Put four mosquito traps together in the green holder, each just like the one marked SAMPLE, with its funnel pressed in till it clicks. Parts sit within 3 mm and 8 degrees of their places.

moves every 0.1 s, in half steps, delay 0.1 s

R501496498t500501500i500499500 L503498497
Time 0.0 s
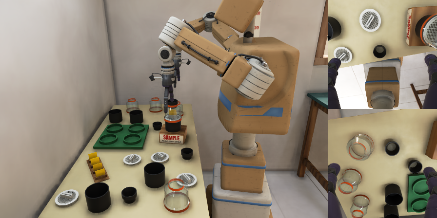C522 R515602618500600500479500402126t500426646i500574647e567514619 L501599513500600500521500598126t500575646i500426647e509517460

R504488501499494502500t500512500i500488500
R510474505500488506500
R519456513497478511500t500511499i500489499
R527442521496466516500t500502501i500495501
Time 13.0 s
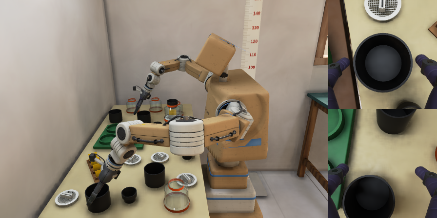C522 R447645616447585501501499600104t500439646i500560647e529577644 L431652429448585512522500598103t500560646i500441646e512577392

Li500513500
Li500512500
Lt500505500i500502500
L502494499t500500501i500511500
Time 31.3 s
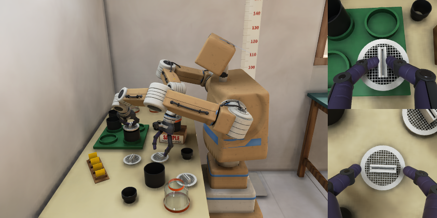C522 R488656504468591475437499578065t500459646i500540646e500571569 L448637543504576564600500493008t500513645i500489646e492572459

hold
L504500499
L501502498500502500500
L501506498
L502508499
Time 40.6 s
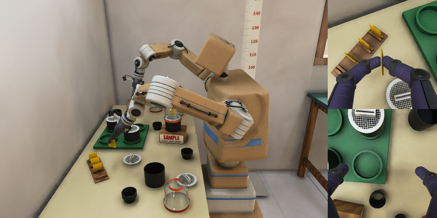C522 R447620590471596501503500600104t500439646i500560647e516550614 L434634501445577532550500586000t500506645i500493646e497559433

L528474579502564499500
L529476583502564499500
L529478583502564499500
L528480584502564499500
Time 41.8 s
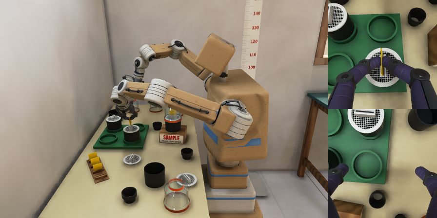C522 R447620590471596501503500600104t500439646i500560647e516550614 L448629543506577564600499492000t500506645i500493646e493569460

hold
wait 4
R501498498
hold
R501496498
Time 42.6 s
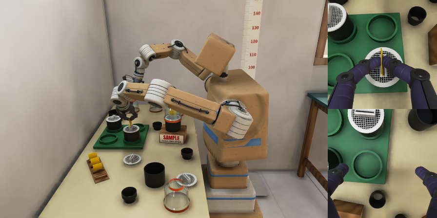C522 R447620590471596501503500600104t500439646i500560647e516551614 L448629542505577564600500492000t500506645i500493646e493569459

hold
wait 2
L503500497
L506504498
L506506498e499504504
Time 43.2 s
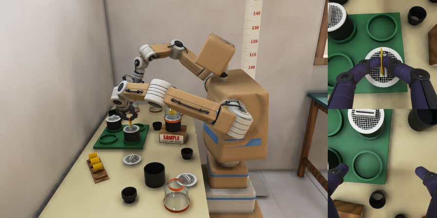C522 R447620590471596501503500600104t500439646i500560647e516550613 L448630543505577564600500492000t500506645i500493646e493569459

L503508497e499504504
L503508497
L503510497
L503508497
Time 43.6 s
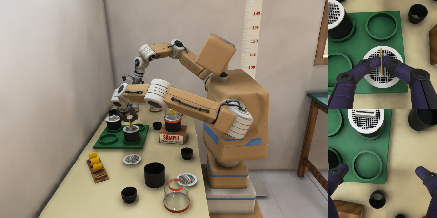C522 R447620590471596501503500600104t500439646i500560647e516550613 L448632543505577564600500492000t500506645i500493646e493569459

L503508497
L504506499
L502502499
hold
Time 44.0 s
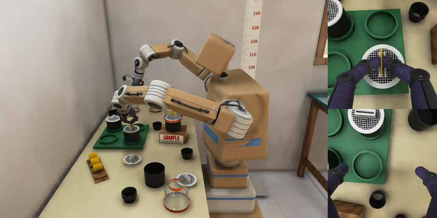C522 R447620590471596501503500600104t500439646i500560647e516550613 L448634543505577564600500492000t500506645i500493646e493570459

hold
L503498497t500489495i500515493
Lt500495498i500507497
L503496497t500501500i500499500
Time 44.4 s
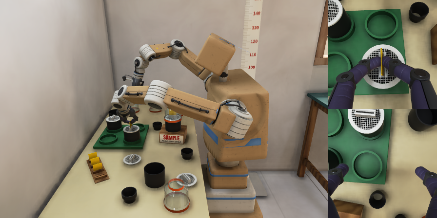C522 R447620590471596501503500600104t500439646i500560647e516550613 L448634543505577564600500492000t500506646i500492646e493570459

L503494497t500503500i500497500
L503486497t500505500i500496500
L503478497499498498500t500509500i500493500
L504468493496492495500
L507462489496488493500
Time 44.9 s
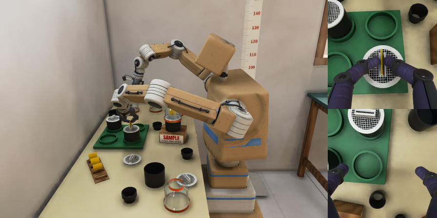C522 R447620590471596501503500600104t500439646i500560647e516550613 L448631542505577563600498494010t500513646i500487646e494567459

Re491510497 L506472492496492495500
Re485518500
R503498497 L504496493497496497500t500507500i500493500
R506492486500494500500 L516490464490478486500
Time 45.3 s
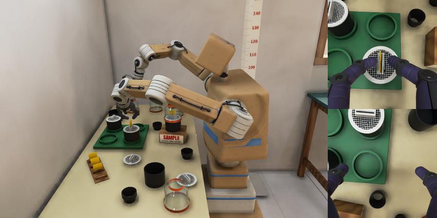C522 R447620590471596501503500600104t500439646i500560647e515552614 L449627541504578562600495499016t500517646i500484646e495565459

R511486467498488501500 L530480432483460478500
R519486444494482500500 L537478416478450475500
R523492426494478500500 L538484411475448474500
R526500415492476500500 L537486409477448473500
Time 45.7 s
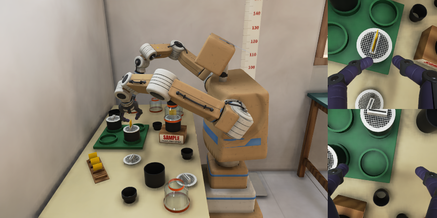C522 R449618581471596495493503600104t500439646i500560647e515551613 L455624527500585552594482530029t500523646i500478646e499554447

R527504402490472501500 L537488407478446477500
R528504400490472503500 L537490409477446480500
R531506396491472505500 L539492407478444482500
R532508398491472505500 L540492406478442484500
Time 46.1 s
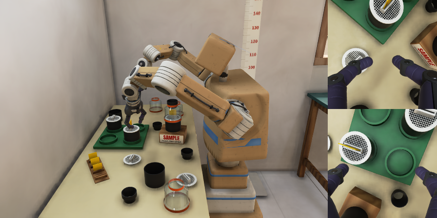C522 R455620560471594484473508596104t500439646i500560647e513552609 L462622507496593537570476568030t500523646i500477646e504547435

R530510399491470505500 L539492407479442486500
R529510401489472505500 L537492409480442489500
R530512399490472507500 L539494407481438491500
R530512401490472507500 L539494409481440493500
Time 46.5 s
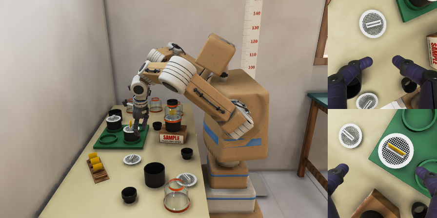C522 R460622540472592473455512589104t500439646i500560647e510554605 L469621489492597524537481591030t500523646i500477646e510543427

R530514399488472508500 L541494408482440495500
R528516400488472510500 L540494406483438499500e535484471
R529516403489472512500 L539496409484438501500
R530516401489472512500 L539496409482438503500
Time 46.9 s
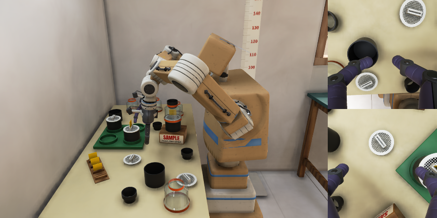C522 R467626515474588460435515574104t500439646i500560647e504558593 L478620466487599505487493599030t500523646i500477646e519540416

R529518401490474514500 L539496409483438505500
R527520402488476514500e488520445 L538496411486438508500
R529522403488474514500e489524443 L537496416486442510500
R528522406488474516500 L532496432488450510500
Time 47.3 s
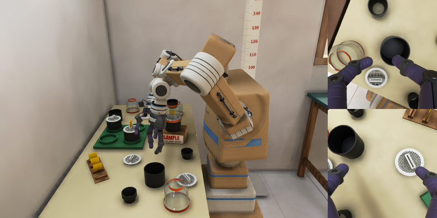C522 R474631493475582448420513559104t500439646i500560647e502562580 L486620446483598489444500583030t500523646i500477646e527539408

R528526406489476518500 L522496449490458509500
R526530408489476518500 L513498473492472507500
R527536410489476518500 L507498489495484504500
R522536427488480516500 L504496499497492503500e500494508
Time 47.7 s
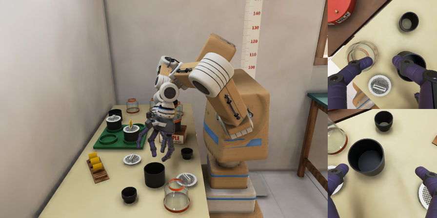C522 R480637471477575438409507542104t500439646i500560647e501570566 L490620436481596478424500565030t500523646i500477646e529539407

R515534447490486514500
R510528472493490511500
R505518490496494507500e494530494
R502508499 L502498501
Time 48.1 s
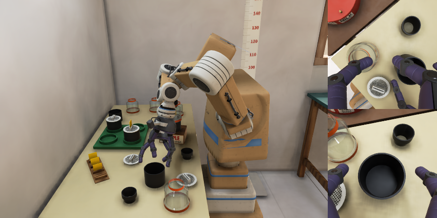C522 R483644461477569431405501532104t500439646i500560647e500577561 L490620436480595477423500563030t500523646i500477646e530538408

R501502502
hold
hold
hold
hold
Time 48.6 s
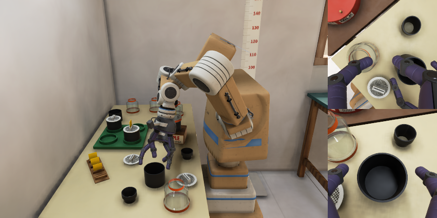C522 R483645460477568431405500532104t500439646i500560647e500578561 L490620436481595477423500564030t500523646i500477646e530538408

R501498504 L504498505
R500498506 L502498508
L502496506
R501496504
hold
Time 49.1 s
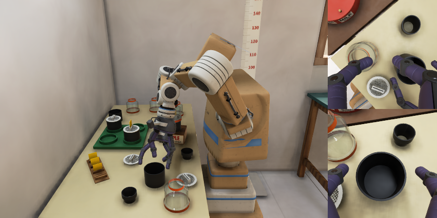C522 R482645461477568431405500532104t500439646i500560647e500578562 L490620437481595477423500564030t500523646i500477646e529538408

hold
R503506503
R503518503
R502532501500498500500
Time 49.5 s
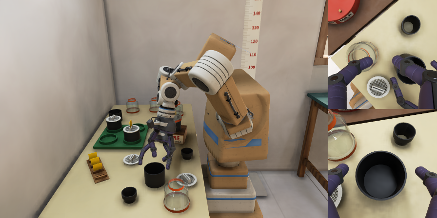C522 R482647461477568431405500532104t500439646i500560647e499579562 L490620436481595477423500564030t500523646i500477646e529538408

R502538501t500509500i500494500
R501526504t500515500i500488500
R502510501i500488500
R502498501t500507500i500488500
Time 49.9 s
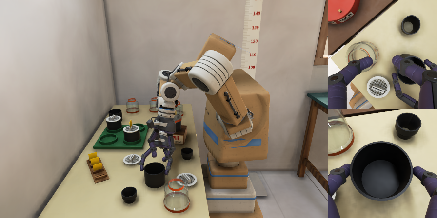C522 R482653461477568431405500531084t500451646i500552647e499584562 L490620436481595477423500564030t500523646i500477646e529538408

Rt500494501i500496501
Rt500501501i500486500
R501492502t500511501i500478499
R501486502t500516500i500479498
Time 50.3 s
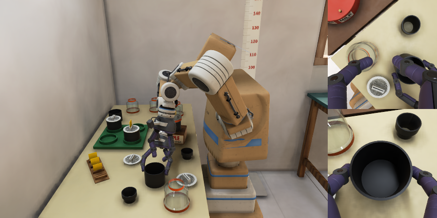C522 R483653461477569431405500531082t500448647i500546647e499583562 L490620436481595477423500564030t500523646i500477646e529538408

R501476504500502500500t500523498i500475497
R501458510500506500500
R495440518498508501500t500521498i500474496
R488424537500510500500t500518498
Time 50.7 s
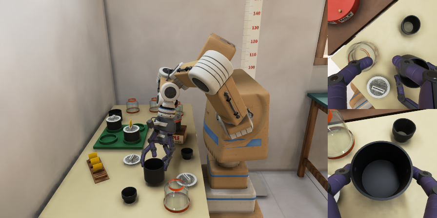C522 R482645463475568431406500534080t500451646i500547647e499578564 L490620436481595477423500564030t500523646i500477646e529538408

R481414554500512500500i500472496
R477412568500514500500
R475422570500514500500
R476434566500510500500
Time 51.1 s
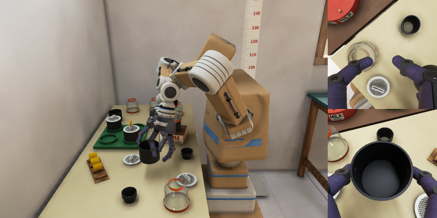C522 R476627476468568434410500544080t500450646i500547647e500565576 L490620437481595477423500564030t500523646i500477646e529538408

R480448556502508499500
R486464542502506499500
R493478525500506500500
hold
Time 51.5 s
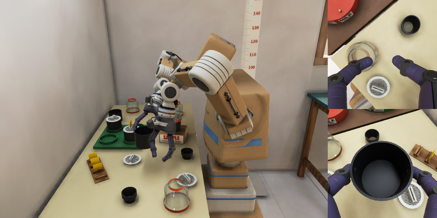C522 R472620485465568436412500548080t500450646i500547647e502561584 L490620436481595477423500564030t500523646i500477646e529538408

R499496504
hold
hold
B500499500
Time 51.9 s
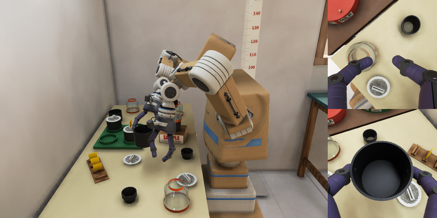C522 R472619486464568436413500549080t500450646i500547647e502561584 L490620436481595477423500564030t500523646i500477646e529538408

B500491500
R503496503 B499477500
B498463501
B498452501
